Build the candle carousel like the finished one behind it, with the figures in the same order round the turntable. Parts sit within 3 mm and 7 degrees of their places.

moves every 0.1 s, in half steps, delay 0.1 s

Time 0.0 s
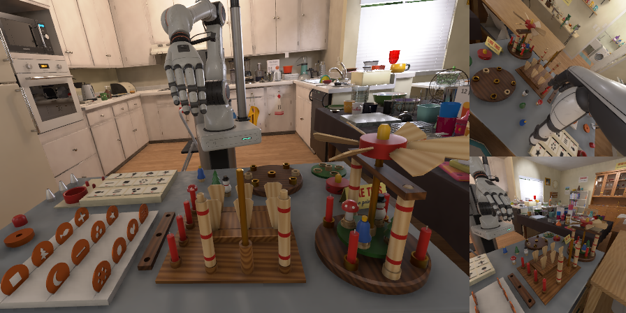C521 R468524437500600499523499403136t521485675i530648677m506649678r482650673l460647646e479440566

hold
Ri499500500m500497500
Ri497500500m500473498r500485502l500497502
Ri494500500m501438479r501441491l502469509
Ri493500499m502423446r502416458l509424494
Rm503445439r503430424l511414454
Rm502477457r501468434l507445436
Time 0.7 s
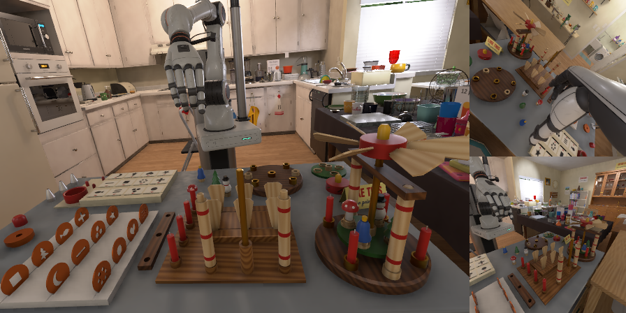C521 R468524437500600499523499403104t521484675i523646677m507573640r484573647l466588650e479440567

Rr501494466l501486451
R500500500m500498491r501500492l499502478
Rm500500493r501500497l500502493
R500494500m500500495l501500497
R500480500l501500498e500482500
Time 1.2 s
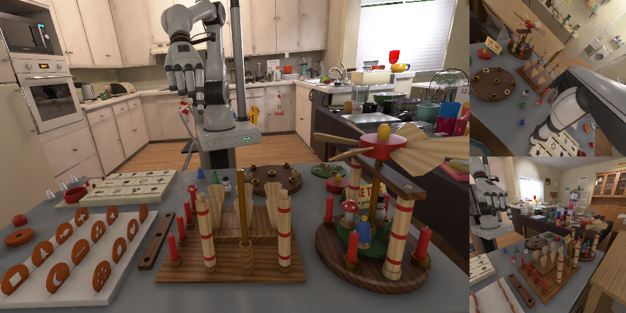C521 R468524437500600499523499403097t521484675i522643678m509562606r486557594l469555587e479440567

R500462500l501500498e500464500
R499452502e500456500
R499450502e502458501
R500454500e500458500
R500466500e500458497
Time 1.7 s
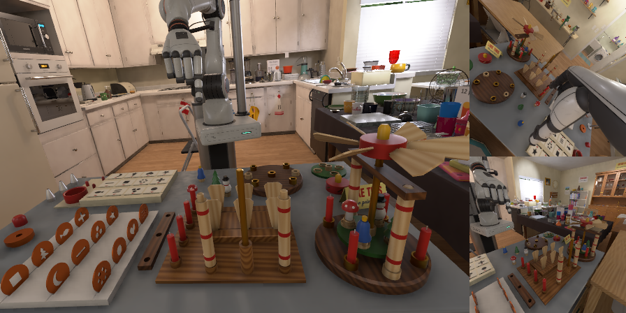C521 R468512437500600499523499403097t521484675i522643678m509562605r486557594l470555585e480429567

R500480500e498464496
hold
hold
hold
hold
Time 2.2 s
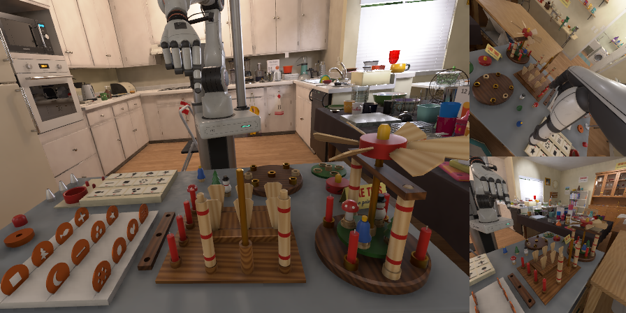C521 R469509437500600499523499403097t521484675i522643678m509562605r486557594l470555585e479425566

hold
B501503500
B503510500
B506521500
B509532500
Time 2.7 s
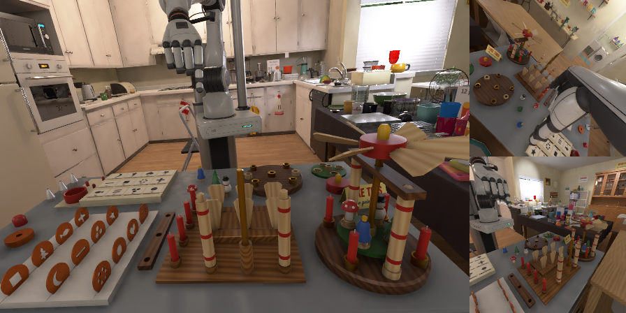C521 R472509436501600499523499403097t521484675i522643678m509562605r486557594l470555585e484425566

B511542500
B514549500
B516556500
B517561500
B517563500
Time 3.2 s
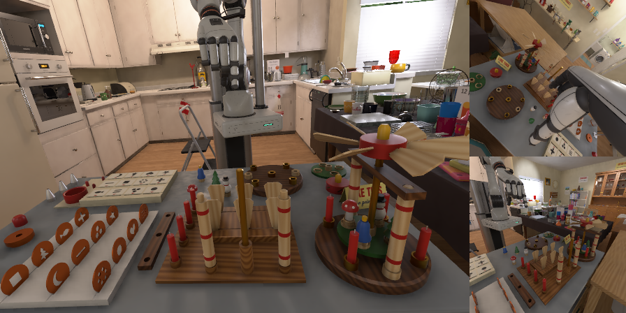C521 R502509435500600499523499403097t521484675i522643678m509562605r486557594l470555585e513425565

B517562500
B517562500
B516558500
B515553500
B513545500
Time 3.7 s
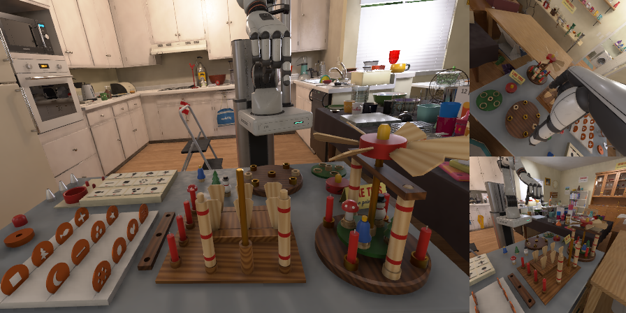C521 R536509434500600499523499403097t521484675i522643678m509562605r486557594l470555585e546425564

B510536500
B507525500
B504514500
hold
hold
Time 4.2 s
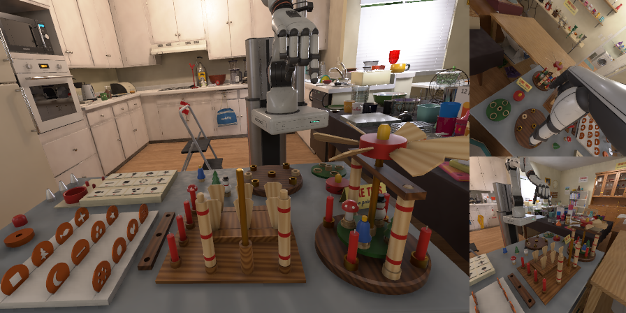C521 R548509433500600499523500403097t521484675i522643678m509562605r486557594l470555585e559425563

hold
hold
hold
hold
hold
R504508501500498500500t500504501i500497500
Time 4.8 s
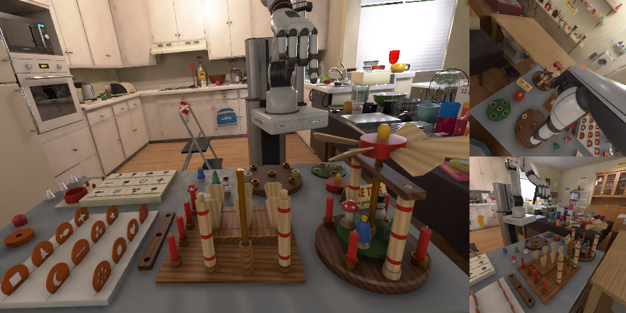C521 R548509433500600499523499403097t521484675i522643678m509562605r486557594l470555585e559425563

R509518502500496500500t500510501i500492500
R510522504500496500500t500514501i500492499
R513524503500494500500t500513500i500493498
R517532505500490500500t500512500i500492499
R520540504500488500500t499513500i499488500
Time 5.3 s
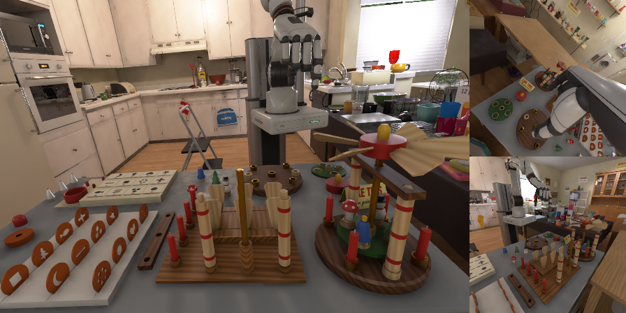C521 R551514434500600500528500404075t522500677i522631678m509562605r486557594l470555585e558424562

R522546506500486500500t500513500i500486500
R524546505498484499500t500512500i500487500
R526550507498480499500t500511500i500487500
R529554507500478497500t500510500i500488500
R529558507501478498500t500510500i500488500
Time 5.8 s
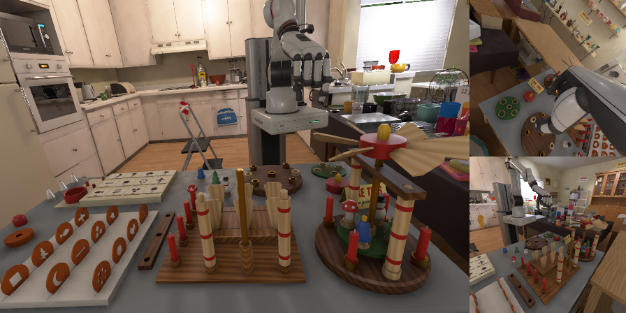C521 R558528435500600500543500410046t521519677i522611678m509562605r486557594l470555585e556423556

R527556505500478500500t500509500i500489500
R529556507498476499500t500509500i500491500
R529556507498476499500t500510500i499496500
R529556507500476497500t500502500i500497500
R526554507500478497500t501514497i502484496m500500497r500501498l500500497
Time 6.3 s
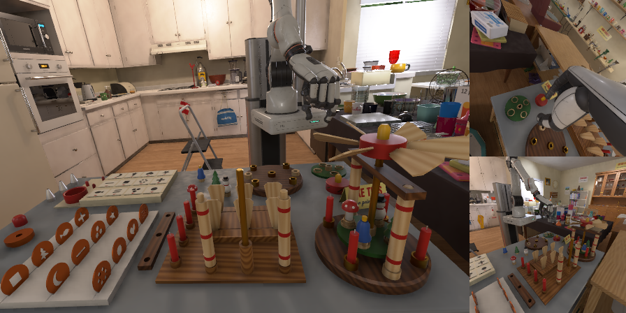C521 R566543437499600500562500421025t521534677i522598678m509561605r486557594l470555585e554422543

R526556507498478499500t500503500i500498500m500501500r500501500l501500500
R526554507498480499500t501509499i501493499m500500499r500501499l500500499
R524550505500482500500t501516496i501487496m500500497r500501496l500501497
R520542504500486500500t500497501i499504501m500500501r500500501l500500501
R517538505500490497500t499492502
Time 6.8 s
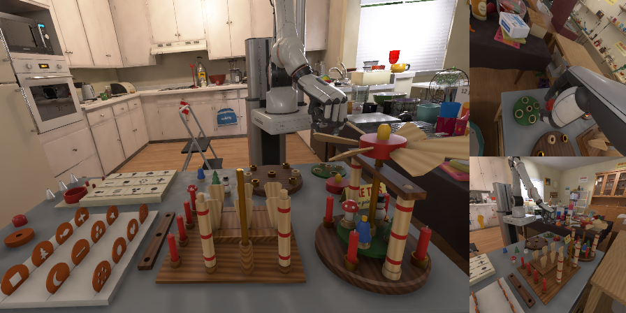C521 R573558438499600500576501435002t522549674i523582675m509562602r486558590l469556582e552423529

R516536506500492497500r500500503l500500502
R510528504498494499500m500500501r500500501l500500501
R506522502
R503516503500498500500
R502514501500498500500
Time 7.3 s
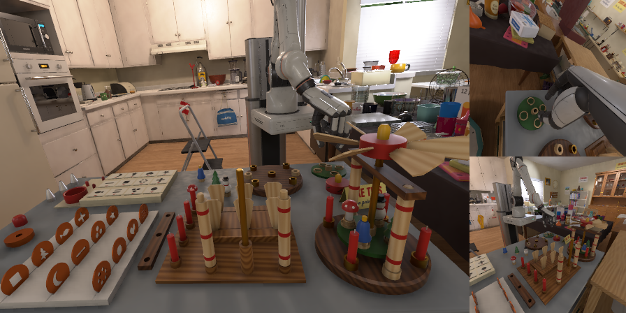C521 R576567439500600500579500439020t521537677i522595678m509562605r486557594l469556585e552425522

R500508500
hold
hold
hold
hold
hold
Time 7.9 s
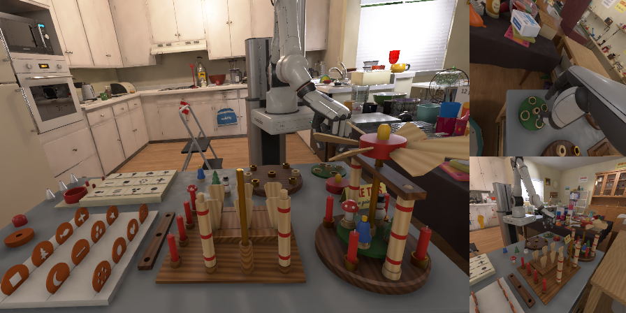C521 R576568439500600500580500440020t521537677i522595678m509562605r486557594l469555585e552425520

R499498502
hold
R499498502
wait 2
R498514499
R498528496
R497540497
R498542499
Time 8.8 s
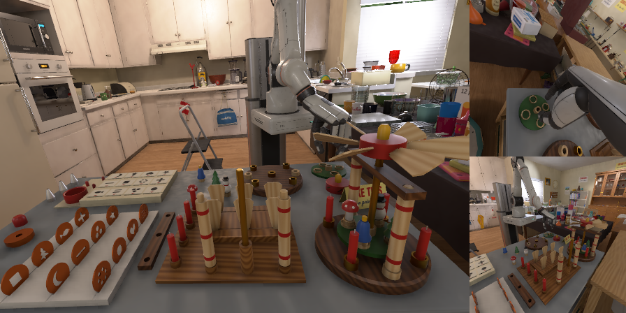C521 R576574438500600500580500440020t521537677i522595678m509562605r486557594l469555585e551427515

R499544502
R499542502
R499536502
R499526502
R499512502
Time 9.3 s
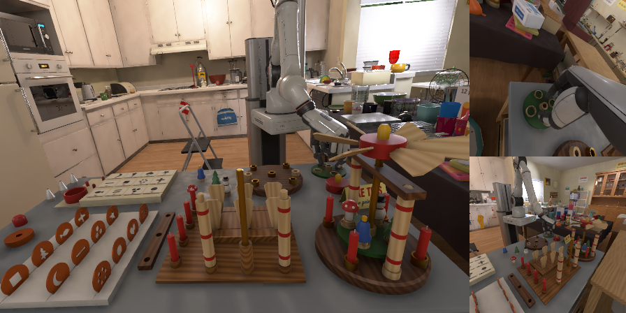C521 R576585438500600501580500440020t521537677i522595678m509562605r486557594l469555585e550431505

R499502502
hold
Ri499501500
Rt500505500i499498500
Rt500506500i500495500
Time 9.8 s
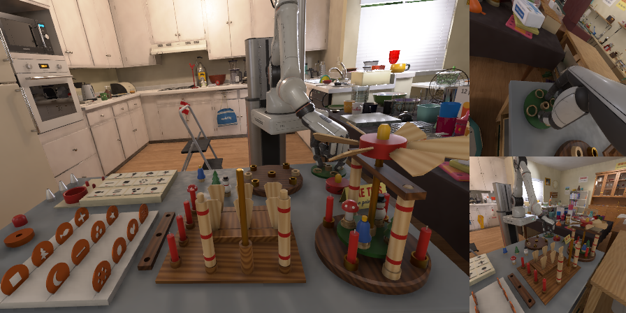C521 R576585438500600500580500440019t521538677i521595678m509562605r486557594l469555585e550431504

R500502500t500506500
Rt500505500i500494500
R499500502t500505500i500494500
Rt500500499i500493500
Ri501493500
